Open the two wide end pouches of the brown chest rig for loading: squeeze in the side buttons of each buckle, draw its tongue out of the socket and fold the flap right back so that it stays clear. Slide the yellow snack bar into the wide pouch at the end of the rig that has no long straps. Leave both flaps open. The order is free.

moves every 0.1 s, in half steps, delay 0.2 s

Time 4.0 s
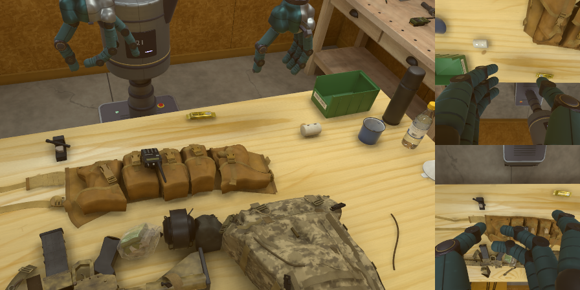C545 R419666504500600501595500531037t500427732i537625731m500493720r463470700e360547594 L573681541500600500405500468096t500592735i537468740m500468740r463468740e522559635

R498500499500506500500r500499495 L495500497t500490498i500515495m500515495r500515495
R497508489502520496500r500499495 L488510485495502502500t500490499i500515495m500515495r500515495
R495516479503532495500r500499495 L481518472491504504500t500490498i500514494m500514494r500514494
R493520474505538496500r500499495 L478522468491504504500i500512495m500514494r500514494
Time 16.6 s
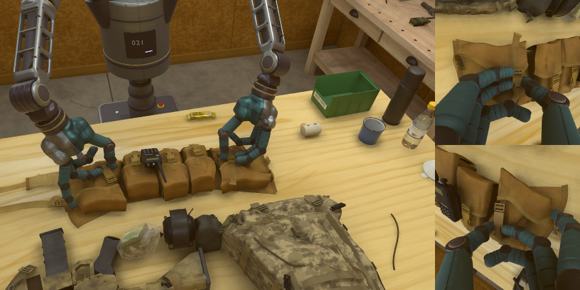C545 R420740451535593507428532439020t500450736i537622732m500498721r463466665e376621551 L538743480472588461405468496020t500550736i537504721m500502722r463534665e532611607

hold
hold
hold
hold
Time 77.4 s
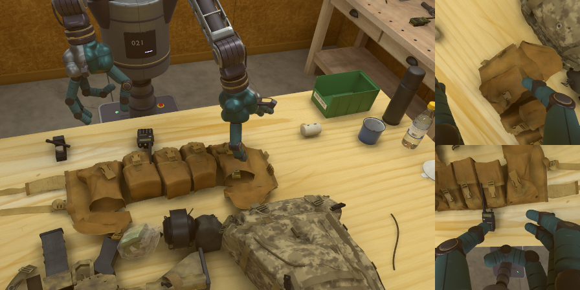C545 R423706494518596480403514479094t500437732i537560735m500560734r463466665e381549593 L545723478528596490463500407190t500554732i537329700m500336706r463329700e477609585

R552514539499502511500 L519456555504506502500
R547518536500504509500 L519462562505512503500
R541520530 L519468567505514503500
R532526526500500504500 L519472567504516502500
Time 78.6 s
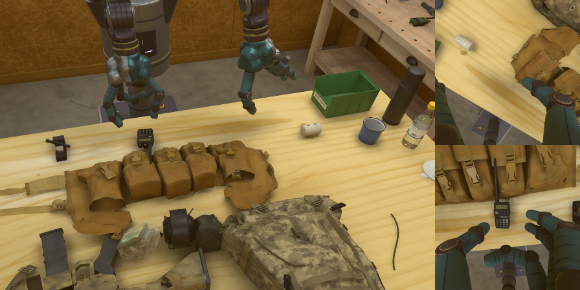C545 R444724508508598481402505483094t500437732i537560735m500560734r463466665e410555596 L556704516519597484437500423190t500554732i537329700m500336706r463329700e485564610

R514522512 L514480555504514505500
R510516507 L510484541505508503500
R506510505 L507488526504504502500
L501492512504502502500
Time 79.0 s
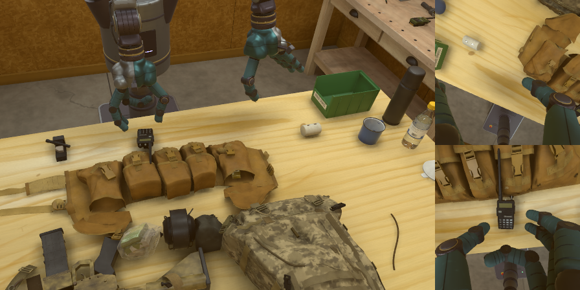C545 R447730510508598481402505483094t500437732i537560735m500560734r463466665e414558595 L560701528515597483428499431190t500554732i537329700m500336706r463329700e492556621

hold
hold
hold
hold
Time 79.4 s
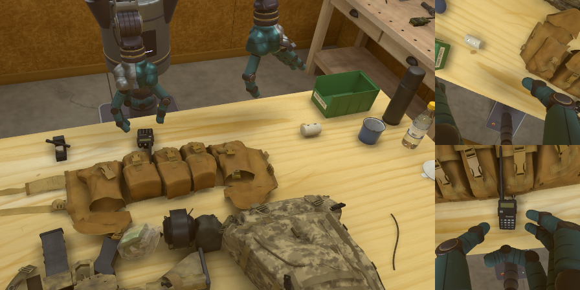C545 R448731511508598480402505483094t500437732i537560735m500560734r463466665e415559594 L561700530514598485427500432190t500554732i537329700m500336706r463329700e494555623

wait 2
R493496501 L494496499
L492496498
hold
R497498501
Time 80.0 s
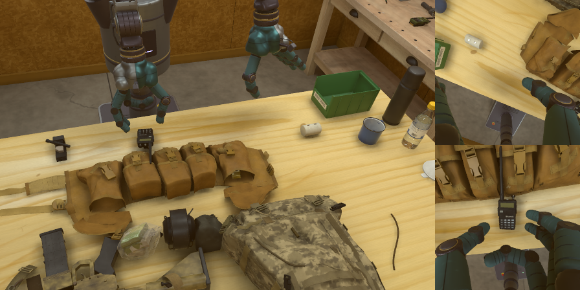C545 R448731511508598480402505483094t500437732i537560735m500560734r463466665e414559594 L561700530514598485427500432190t500554732i537329700m500336706r463329700e493555622

hold
R499498502
R502516496497502501500
R505540491496502503500
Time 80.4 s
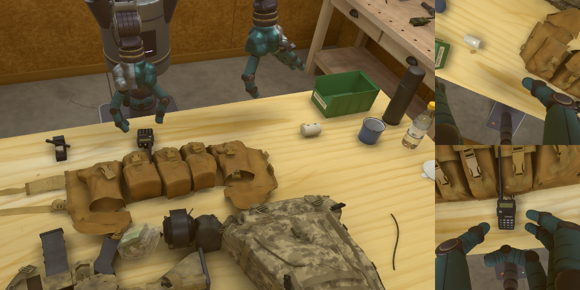C545 R448731510509598481402505483094t500437732i537560735m500560734r463466665e414559594 L560700530514598485427500432190t500554732i537329700m500336706r463329700e493555622

R506552488496502503500
R506548488495500502500
R505538491
R500528496
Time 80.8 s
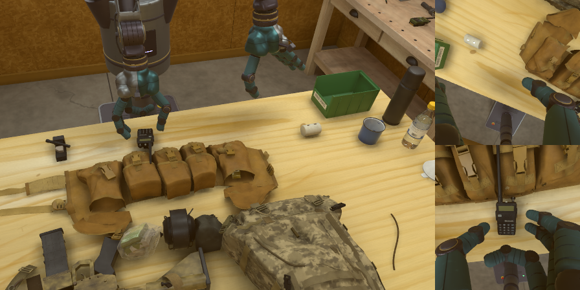C545 R449739508507598479401503484094t500437732i537560735m500560734r463466665e419564592 L560700530514598485427500432190t500554732i537329700m500336706r463329700e493555622

R497518496
R497510496
R498504499
R499500502
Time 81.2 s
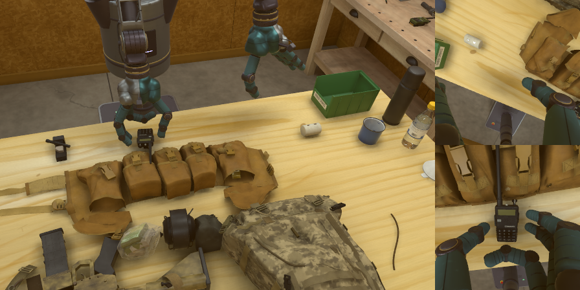C545 R449746507506597478401503483094t500437732i537560735m500560734r463466665e422570588 L560700530514598485427500432190t500554732i537329700m500336706r463329700e493555622

hold
hold
hold
hold
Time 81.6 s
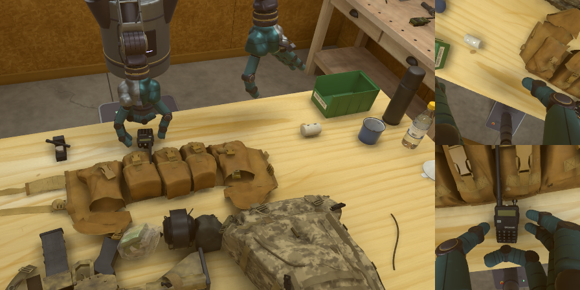C545 R450746507507597477401503483094t500437732i537560735m500560734r463466665e422570588 L560700530514598485427500431190t500554732i537329700m500336706r463329700e493555622

Rt500518500i500489500m500490501
Rt500514502m500493502
Rt500514502i500489500m500493502
Rt500514501i500490500m500492501
Rt500515500i500490500m500490500
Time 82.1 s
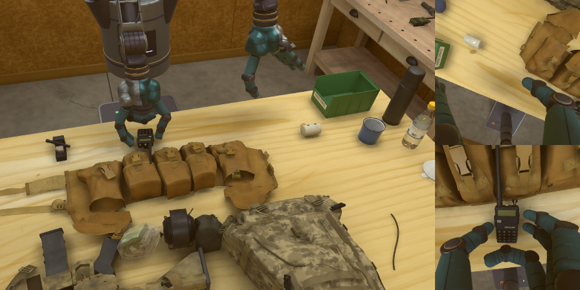C545 R450746507507597477401503483075t500449733i537551735m500553736r463466665e422570588 L560700530514598485427500432190t500554732i537329700m500336706r463329700e493555622

Rt500516500i500490500m500490500
Rt500516500i500490500m500490500
Rt500516499i500488499m500490500
Rt500519497i500486497m500489499
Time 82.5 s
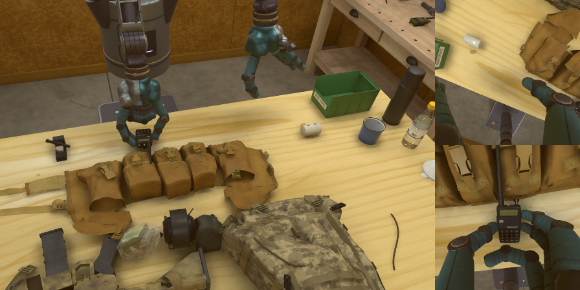C545 R450746507507597477401503483056t500461734i537544736m500545736r463466665e422570588 L560700530514598485427500432190t500554732i537329700m500336706r463329700e493555622

Ri500485496m500488498
Ri500485497
hold
Rt500521496m500485497
Rt500524493m500491501
hold
Ri500485497m500490500
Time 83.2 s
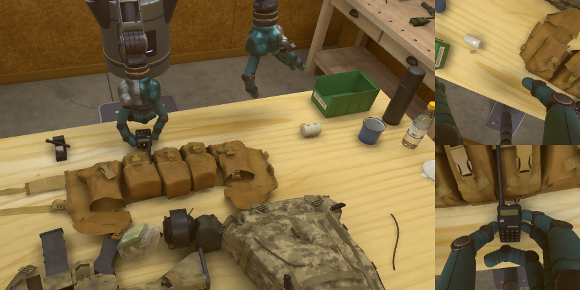C545 R450746507507597477401503483054t500464736i537545737m500546738r463466665e421570588 L560700530514598485427500432190t500554732i537329700m500336706r463329700e493555622

Rm500488499
Rm500487498
hold
hold
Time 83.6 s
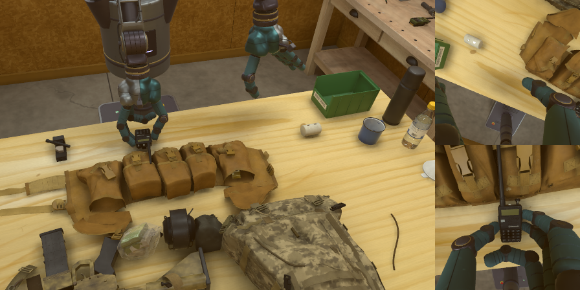C545 R450746507507597477401503483054t500465736i537546737m500548740r463466665e422570588 L560700530514598485427500432190t500554732i537329700m500336706r463329700e493555622

hold
hold
Rt500524493i500487497m500485497
Ri500486497
hold
Rm500484497
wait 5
R495492502
R494482503
R496474503
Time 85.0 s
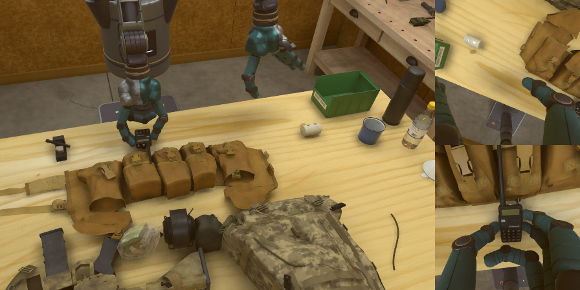C545 R450746507506597477401503483053t500467736i537547737m500549740r463466665e422570589 L560700530514598485427500432190t500554732i537329700m500336706r463329700e493555622

R498468504
R497456501
R498444499
R499434497
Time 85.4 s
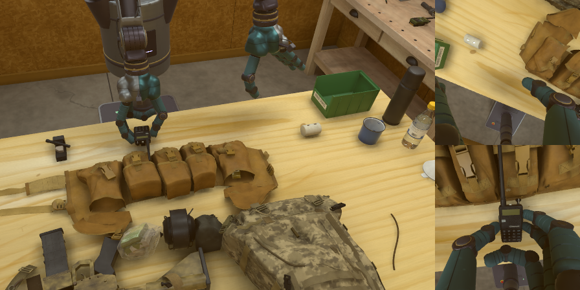C545 R450741507507597477401503483053t500467736i537548737m500549740r463466665e421567590 L560700530514598485427500432190t500554732i537329700m500336706r463329700e493555622

R500428496
R503430486
R509438475499498502500
R516456456498494504500
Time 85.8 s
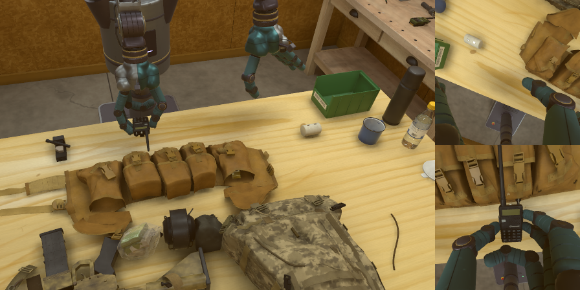C545 R450726505507597477401503483053t500467736i537548737m500549740r463466665e418559597 L560700530514598485427500431190t500554732i537329700m500336706r463329700e493555622

R524468438495490504500
R528476429494490503500
R528480429493490501500
R526482433493492501500
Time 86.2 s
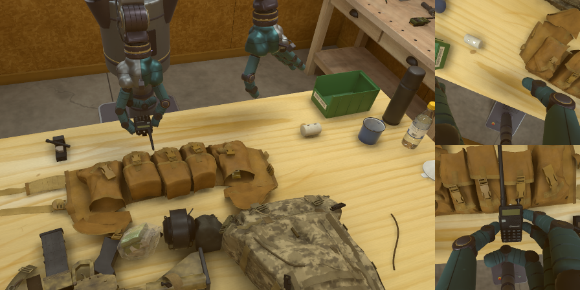C545 R454720496506597476402501478053t500467736i537548737m500549740r463466665e419560596 L560700530514598485427500432190t500554732i537329700m500336706r463329700e493555622

R524488438493492501500
R519496447 L496496503
R513506453
R511510458
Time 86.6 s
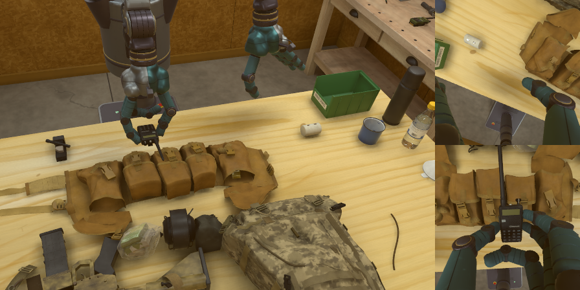C545 R460718480506596474404498472053t500467736i537548737m500549740r463466665e423569589 L560700530514598485427500432190t500554732i537329700m500336706r463329700e493555622

R511512458
R511512461
R511510463
R509506471
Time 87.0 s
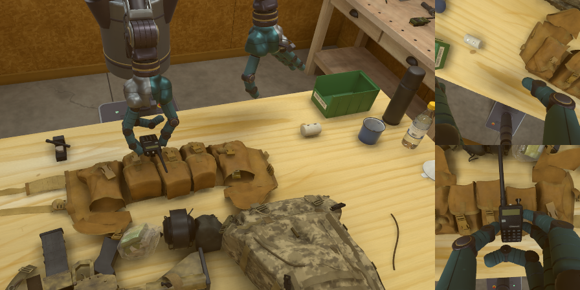C545 R463721472506596474404499473053t500467736i537548737m500549740r463466665e424576585 L560700530514598485427500432190t500554732i537329700m500336706r463329700e493555622

R504502479
R500500491
hold
hold
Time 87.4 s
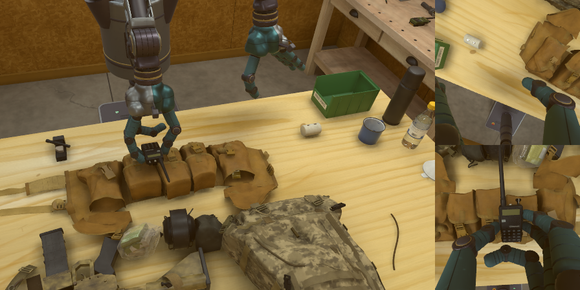C545 R465723466506596474404499473053t500467736i537548737m500549740r463466665e425582581 L560700530514598485427500432190t500554732i537329700m500336706r463329700e493555622

hold
hold
hold
R497494501
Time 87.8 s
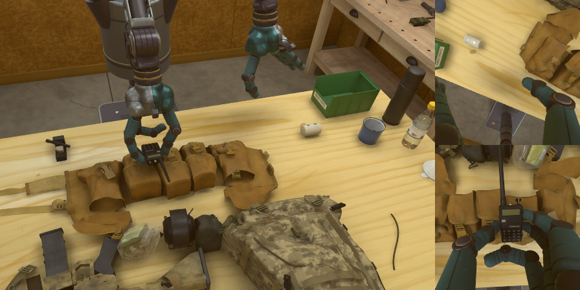C545 R465723466507596473404499473053t500467736i537548737m500549740r463466665e425582581 L560700530514598485427500432190t500554732i537329700m500336706r463329700e493555622

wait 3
R500500500502500501500
R502506496506498501500
R503510495508498502500
R498510495
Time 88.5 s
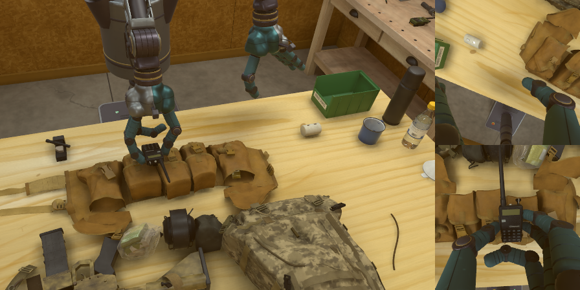C545 R466724466506596474404499472053t500467736i537548737m500549740r463466665e425583580 L560700530514598485427500432190t500554732i537329700m500336706r463329700e493555622

R499508497502500501500
R499504502
R498502504
R496502503
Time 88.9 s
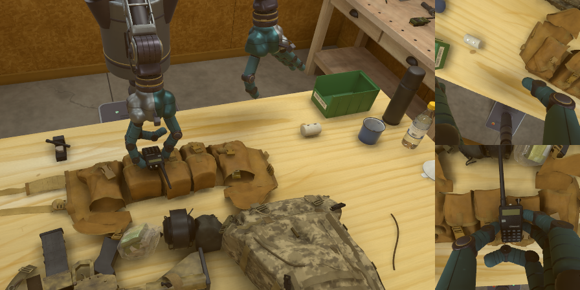C545 R466727465505597478404499472053t500467736i537548737m500549740r463466665e425588577 L560700530514598485427500432190t500554732i537329700m500336706r463329700e493555622

R497502501
hold
hold
R496498503
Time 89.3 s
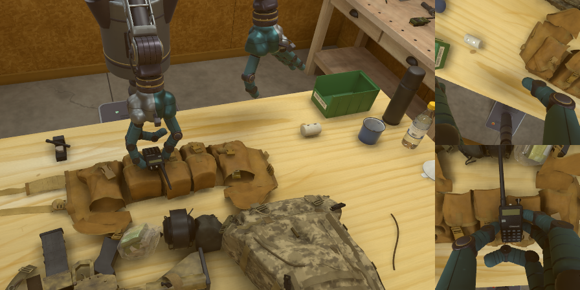C545 R466727465505597477404498472053t500467736i537548737m500549740r463466665e426589577 L560700530514598485427500432190t500554732i537329700m500336706r463329700e493555622

R496496503
hold
hold
Rt500488499i500512500m500510500
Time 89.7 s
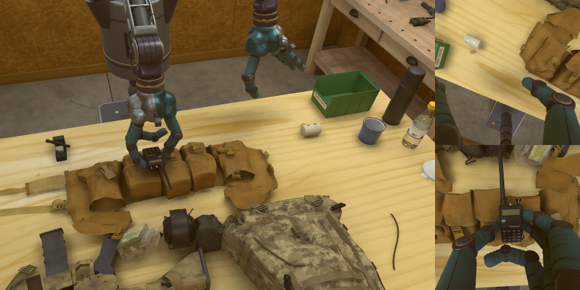C545 R466727465505597477404498472053t500467736i537548737m500549740r463466665e426589577 L560700530514598485427500432190t500554732i537329700m500336706r463329700e493555622

Rt500491497m500512500
Rt500492496i500513500m500513500
R497498501t500489498
Ri500500499m500500498
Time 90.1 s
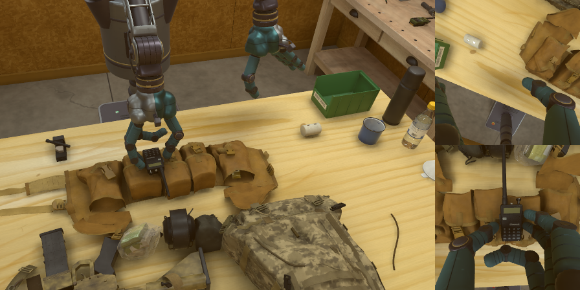C545 R466727465505597477404498472068t500461734i537557737m500557740r463466665e426589577 L560700530514598485427500432190t500554732i537329700m500336706r463329700e493555622

Rt500495500i500497498m500500498
Rt500499500m500501498
Rt500502500m500500498
Rm500498498
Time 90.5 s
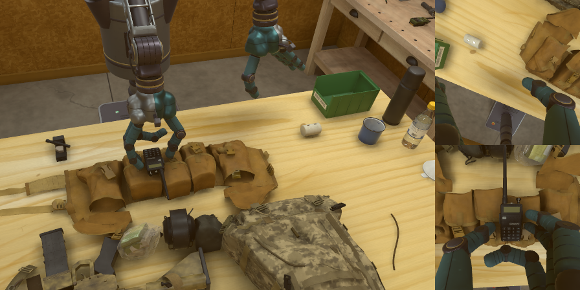C545 R466728465505597478404498472079t500453732i537558736m500560738r463466665e426589577 L560700530514598485427500432190t500554732i537329700m500336706r463329700e493555622

Rt500502500i500500499m500497498
Rm500497498
Rt500501500
R498494504
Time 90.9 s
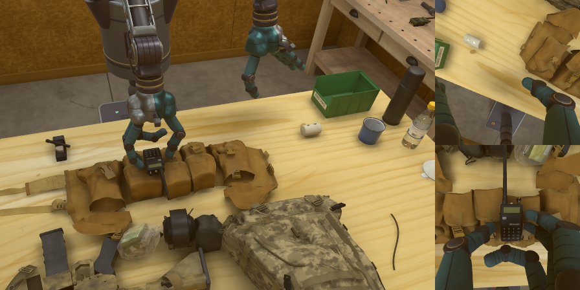C545 R466728465505597478404499472074t500455732i537557735m500557735r463466665e425589577 L560700530514598485427500432190t500554732i537329700m500336706r463329700e493555622

R498484504
R497470505
R495458506
R493450510
R487436511
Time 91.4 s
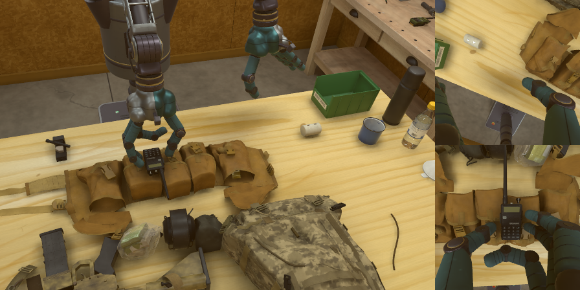C545 R466725465505597477404499472073t500455732i537557735m500557735r463466665e425587578 L560700530514598485427500432190t500554732i537329700m500336706r463329700e493555622

R480426517
R464426522
R445436528
R424450533504498500500
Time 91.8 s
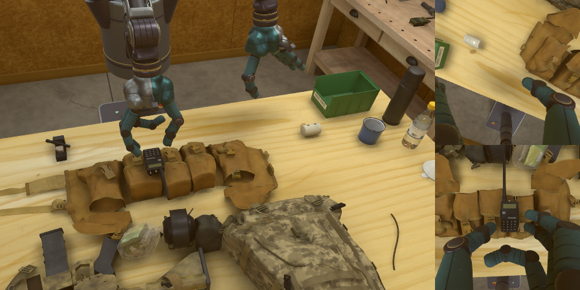C545 R464713467506597477404499472073t500455732i537557735m500557735r463466665e423578582 L560700530514598485427500432190t500554732i537329700m500336706r463329700e493555622

R413458538
R404462540504498500500
R404462540
R404462540
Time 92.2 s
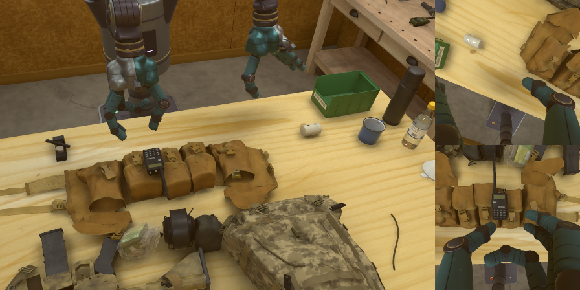C545 R451702473506597477404499471073t500455732i537557735m500557734r463466665e413565588 L560700530514598485427500431190t500554732i537329700m500336706r463329700e493555622

R406464541505498503500
R409464540
R413466538
R431472529506500501500
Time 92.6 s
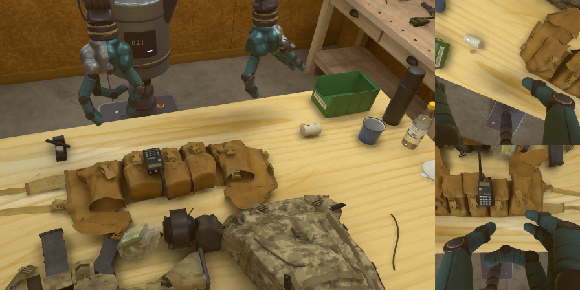C545 R429694483507597478405500469073t500455732i537557735m500557734r463466665e396550596 L560700530514598485427500431190t500554732i537329700m500336706r463329700e493555622

R451480520
R477490510
hold
hold
